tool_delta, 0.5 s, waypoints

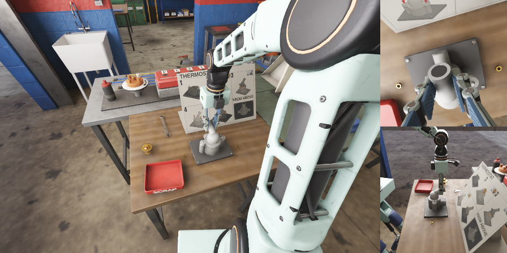R 90 467 473, 0 100 0, 96 0 28, 28. Base. Camera 1459, 0 71 71, 100 0 0

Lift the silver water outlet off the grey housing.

R491533464500500500473 B500500500
